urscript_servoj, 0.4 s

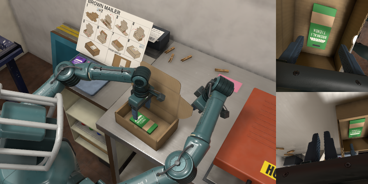R joints 116 35 -100 47 -55 96 -72, 594 -265 165, 11 41 -91, -99 4 -10, 10. L joints 113 -5 -93 59 112 -97 -25, 474 -84 98, 0 -1 -100, -100 0 0, 72. Torso joints 266. Base. Camera -92 -545 1041, 51 43 -75, 64 -76 0
servoj([2.0292, 0.6061, -1.7539, 0.8141, -0.9610, 1.6735, -1.2612]) # right
rq_move(231) # right
servoj([1.9718, -0.0956, -1.6232, 1.0289, 1.9595, -1.6904, -0.4323]) # left
rq_move(88) # left
set_torso([0.266])
set_base([0.000, 0.000, 0.0000])

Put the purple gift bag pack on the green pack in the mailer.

servoj([2.0279, 0.6082, -1.7542, 0.8183, -0.9615, 1.6703, -1.2605]) # right
servoj([2.0183, 0.1677, -1.6396, 1.2959, 2.0002, -1.6928, -0.1513]) # left
set_torso([0.267])
